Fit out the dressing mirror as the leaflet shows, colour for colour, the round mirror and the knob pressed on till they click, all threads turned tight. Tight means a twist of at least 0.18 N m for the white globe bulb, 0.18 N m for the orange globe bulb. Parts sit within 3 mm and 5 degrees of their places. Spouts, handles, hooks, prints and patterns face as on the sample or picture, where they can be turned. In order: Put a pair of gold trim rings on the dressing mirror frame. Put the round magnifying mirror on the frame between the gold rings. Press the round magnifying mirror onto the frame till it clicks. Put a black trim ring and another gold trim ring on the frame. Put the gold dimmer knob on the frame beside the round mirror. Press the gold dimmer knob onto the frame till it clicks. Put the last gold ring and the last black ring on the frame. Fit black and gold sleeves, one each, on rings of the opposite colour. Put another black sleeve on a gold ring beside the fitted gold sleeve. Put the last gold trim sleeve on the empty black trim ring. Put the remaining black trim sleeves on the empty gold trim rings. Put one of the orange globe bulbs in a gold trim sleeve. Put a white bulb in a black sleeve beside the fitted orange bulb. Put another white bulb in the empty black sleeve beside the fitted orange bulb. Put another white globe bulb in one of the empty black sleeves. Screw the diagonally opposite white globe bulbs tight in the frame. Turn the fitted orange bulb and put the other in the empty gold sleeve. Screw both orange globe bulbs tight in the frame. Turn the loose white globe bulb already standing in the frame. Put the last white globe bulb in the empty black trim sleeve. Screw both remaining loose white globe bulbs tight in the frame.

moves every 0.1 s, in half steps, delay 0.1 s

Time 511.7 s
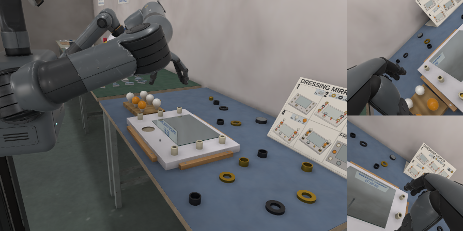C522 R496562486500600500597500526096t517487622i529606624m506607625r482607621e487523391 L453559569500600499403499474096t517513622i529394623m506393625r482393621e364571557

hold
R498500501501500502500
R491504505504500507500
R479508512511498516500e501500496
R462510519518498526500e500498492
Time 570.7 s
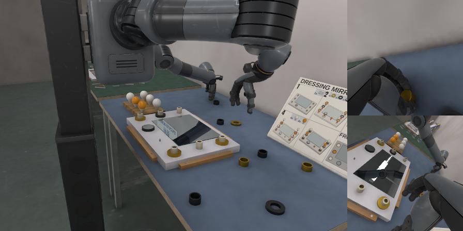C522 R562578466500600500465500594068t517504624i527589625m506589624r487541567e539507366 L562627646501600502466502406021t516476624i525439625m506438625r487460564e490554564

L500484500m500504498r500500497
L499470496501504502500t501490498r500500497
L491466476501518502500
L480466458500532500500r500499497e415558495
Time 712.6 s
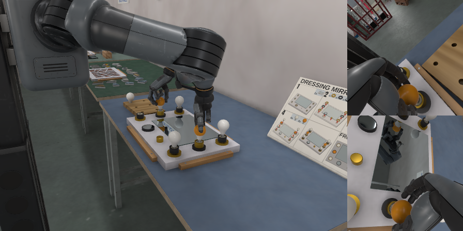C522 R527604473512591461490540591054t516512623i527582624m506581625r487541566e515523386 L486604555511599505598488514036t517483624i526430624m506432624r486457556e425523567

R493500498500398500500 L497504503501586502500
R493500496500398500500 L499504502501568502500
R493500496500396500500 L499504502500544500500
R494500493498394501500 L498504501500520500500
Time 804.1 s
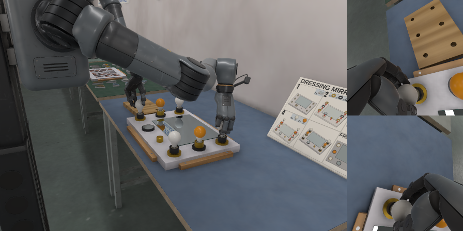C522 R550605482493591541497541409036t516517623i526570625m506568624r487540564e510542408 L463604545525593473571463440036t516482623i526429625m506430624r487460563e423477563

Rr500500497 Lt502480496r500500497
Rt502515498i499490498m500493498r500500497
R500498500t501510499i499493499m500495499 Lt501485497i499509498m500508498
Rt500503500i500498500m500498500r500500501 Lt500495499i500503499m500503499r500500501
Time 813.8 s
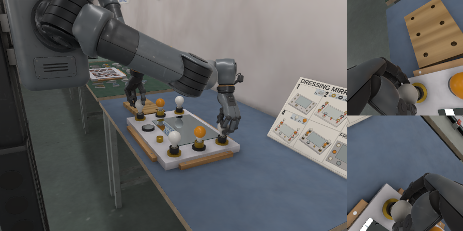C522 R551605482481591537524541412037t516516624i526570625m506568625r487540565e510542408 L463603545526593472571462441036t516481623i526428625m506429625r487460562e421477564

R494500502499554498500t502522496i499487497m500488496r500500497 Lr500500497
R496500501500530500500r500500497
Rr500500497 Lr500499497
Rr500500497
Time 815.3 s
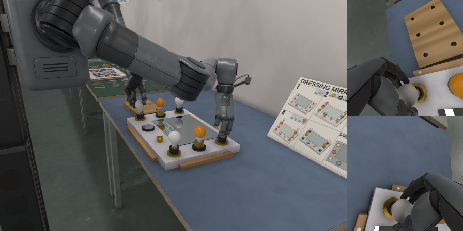C522 R550605482489591540506541409054t516510624i527581625m506580625r487540562e510542408 L464603545526593472571462441052t516488623i527419625m506419625r487460561e421477564

R507500502500406500500e512476490 Lr500500504
R507500504500398500500m500499500 L498500499499500498500
R505500505500404500500 Lr500500501
R503500503500440500500 Lr500500501
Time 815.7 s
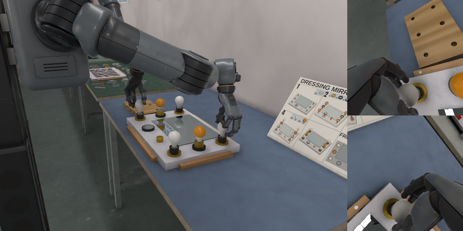C522 R551605483466591524563541434054t516511624i527582625m506582624r487540566e512537406 L463603545526592472571462441053t516488623i527418625m506418624r487460566e421477564

R500498500500480500500
hold
hold
R498502501t500502500i500497500m500497500 L500500500t500497500i500503499m500502500
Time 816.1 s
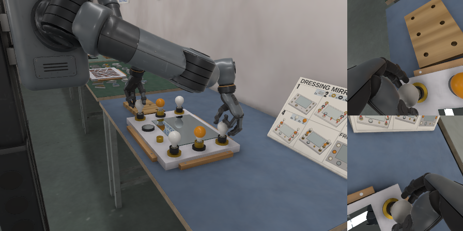C522 R551605482462591517574541446054t516512624i527582625m506581624r487540566e512537405 L463603545526592472571462441053t516488623i527418625m506418624r487460567e421477564

Rt500505500i500495500m500495500 L501502502t500495500i500505499m500505500
Ri500495500m500495500 Li500505500
Rt500504500i499494500m500495500 L501502502t500496500i500505500m500505500
Rt500499500i499494500m500495500 Lt500496500i500504500m500504500
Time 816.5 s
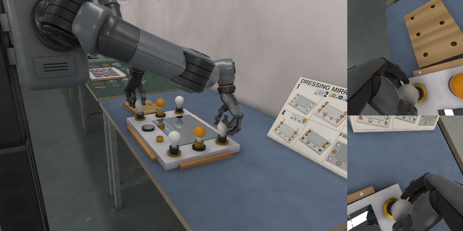C522 R551605483462591517574541446044t516515624i526576625m506576624r487540566e512537405 L463604545526592472571462441044t516484623i526424624m506423624r487460567e421477564

R499500498500502500500i499494500m500495500 L500500500t501501500i500504500m500504500
R499500498500518500500i499494499m500495500 Li500504500m500504500
R499500496500538500500i500498499m500495500 Li500504500m500504500
R495498497500560500500m500495500e498508507 Li500499500m500504500
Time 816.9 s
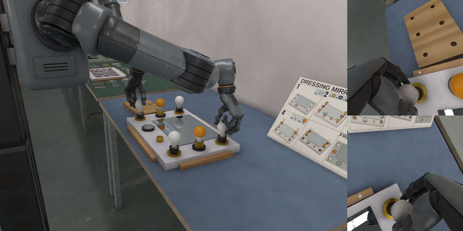C522 R551606482465591523565541436040t516514624i526570625m506569624r487540566e512538406 L463604545526592472571462441040t517485623i526428624m506428624r487460567e421477564

R493498496500574500500m500495500 Lt500499500i500499500m500499500
R493498498500580500500t501506499i500497500m500498499 Lt500491499i500503499m500502499r500500499
R493500498500578500500t501514498i499494499m500495498r500500498 Lt501485498i499507499m500505498r500500497
R494500500499566498500t502521496i499490498m500492496r500500497 Lt501488499
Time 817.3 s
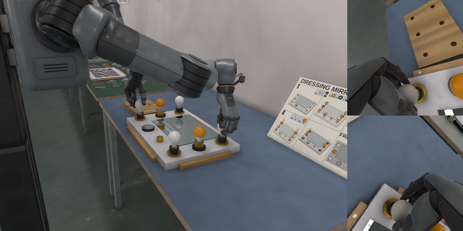C522 R551606482483591538519541411037t517516623i526571625m506568625r487540566e510541407 L463604545526592472571462441037t517482623i526428624m506429624r487460565e421478564

R496500499498550499500m500491496r500500497e496504507 Lt501488498m500506498r500500497
R498498499498526501500t502521496i499488497m500489496r500500497 Lt501487498r500500497
R500498500500508500500r500500497 Lt501485498i499508499m500508499r500500497
Rr500500497 Lr500500497
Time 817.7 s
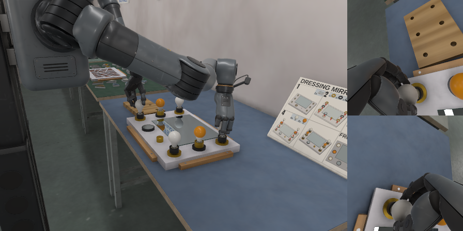C522 R550606482493591541498541409036t516517623i526570624m506568624r487541562e510542408 L463604545526592472571462441036t517482623i526429625m506429624r487460561e421477564

Rm500490497r500500497 Lm500508498r500500497
Lt501484497i499508498
Rr500501498 Lr500499498
Lt502483497i499508498
Lt502482497r500499499
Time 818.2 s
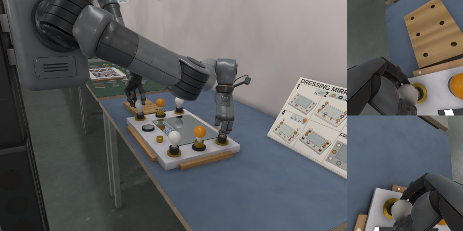C522 R550606482493591541498541409036t516517623i526570625m506568625r487542558e510542408 L463604545526592472571462441036t517482624i526429625m506430624r487458557e421477564

Rr500501499 Li499509498m500508497r500499499
Lr500499499
Lt502481496r500499499
hold
R500496500t501510499i500494499m500495498 Lt501490499i500505499m500504499
Rt501500500i500499500m500499500 L500498500t500501500i500501500m500501500
Rt500499500i500501500m500501500 Lt500501500i500499500m500499500
Rt500499500i500501500m500501500 Lt500502500i500499500m500499500
Rt500498500i500502500m500502500 Lt500502500i500498500m500498500
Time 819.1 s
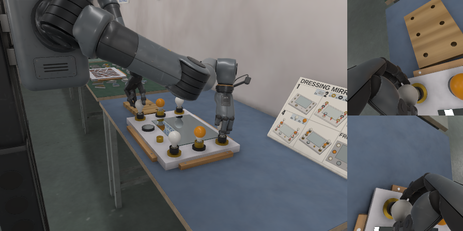C522 R550605482493591541498541409040t516515623i526573625m506571625r487542557e510542408 L463603545526592472571462441040t517485624i526427625m506428625r486458556e421477564

Rt500497500i500502500m500502500 Lt500502500i500497500m500498500
R502500499500488500500t500493500i501509500m500512499r500499504 Lt500506500i501491500m500490500r500502504
R504500499500464500500t500496500m500512499r500499505 Lt500503500i501493500m500491500r500502506
R504500501501438502500t501500500m500507499r500499505 Lm500494500r500501508
R507500502501416502500i500501500m500501500r500499505 L499500498r500500506
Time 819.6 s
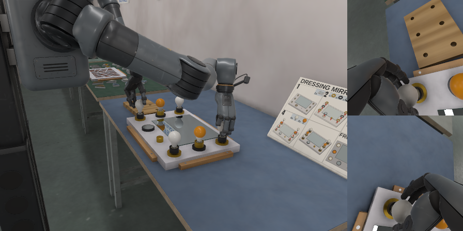C522 R551605482485591539515541410055t516510623i527581625m506582624r487541561e511541408 L463603545526592472571462441053t517489624i527419625m506419625r487460561e421477564

R507500504500402500500r500499504 Li500499500r500500504
R505500505500398500500r500500503e511476487 L497498497
R504500505500420500500r500500502
R502500499500462500500
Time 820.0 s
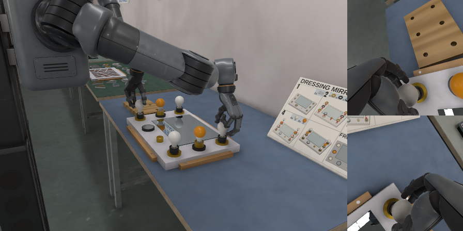C522 R552605483463591519571541442053t517512623i527581625m506582625r487540566e513536406 L463603545526592472571462441054t517489624i527419625m506418625r487460566e421477564

hold
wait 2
R500500500500500500500 L500500500
Rt500503500i500497500m500497500 Lt500497500i500503500m500503500
Rt500505500i500495500m500495500 L501502502t500495500i500505500m500505500
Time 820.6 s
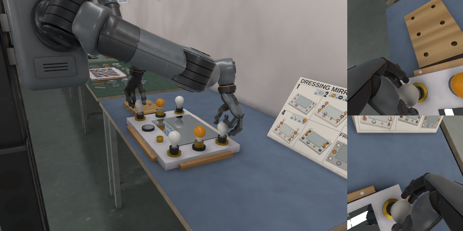C522 R551605482462591516576541449052t517512623i527581625m506581625r487540567e513536405 L463603545526592472571462441052t517488624i527419625m506419625r487460566e421477564

Rt500505500i500495500m500495500 Lt500495500i500505500m500506500
Rt500504500i499494500m500495500 L502502501t500496500i500505500m500506500
Rt500499500i499494500m500495500 Lt500496500i499505500m500506500
Ri499494500m500495500 L500502500t500501500i499505500m500506500
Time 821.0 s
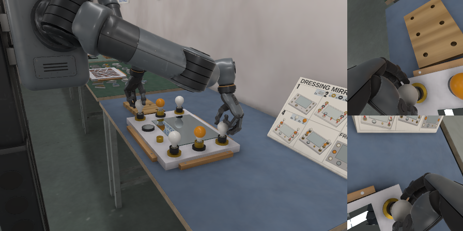C522 R551605483462591516576541449042t517516624i526573625m506574625r487540567e513536405 L463604545526592472571462441041t516484624i526426625m506427625r487460566e421477564

R500502500500504500500i499494500m500495500 Li499505500m500506500
R498502499500520500500i500499499m500495500 Li500503500m500501500
R495500497500542500500m500495500 Lt501491499i500503499m500503498
R495500497500564500500t500502500i500498500m500499500 Lt502482497i500505498m500506497r500500497
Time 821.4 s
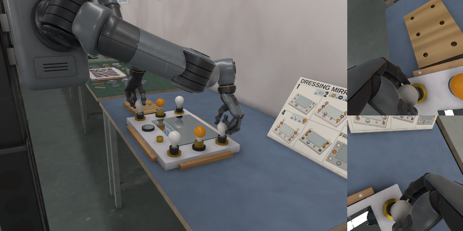C522 R551605482465591522566541437040t517514624i526571625m506569625r487540567e512537406 L463604545526592472571462441038t516484624i526429625m506430625r487460566e421478564

R493500496500580500500t500509499i499494499m500497498r500500499e495512510 Lt502478496i499508498m500509497
R491500498500588500500t501516498i499490498m500494497r500500497 Li499509498r500500497
R492500500500586500500t502521496i499488497m500491496 Li499510498m500510497r500500497
R492498500500572500500m500491497r500500497 Lr500500497
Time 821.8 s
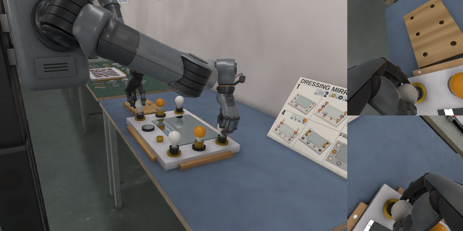C522 R551605482484591539517541410036t516517623i526570625m506569624r487540564e510541408 L463604545526592472571462441036t517482623i526429624m506430624r487460562e421478564

R494500500500554500500r500500497 Lr500500497
R496500501498530501500t503519497r500500497
Rr500500497 Lr500499497
hold
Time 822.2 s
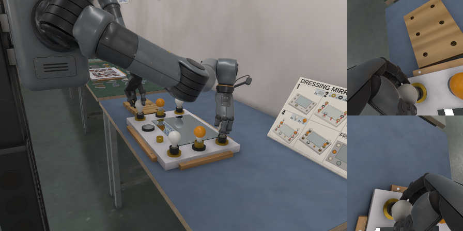C522 R551606482495591541493540409036t515517623i526570625m506569624r487540561e509543409 L463604545526592472571462441036t516482623i526429624m506430624r487459559e421478564

Rr500501497
Lt501480496r500499499
hold
R498498501t502510499i499494499m500495499 Lt501490499i500505500m500505499
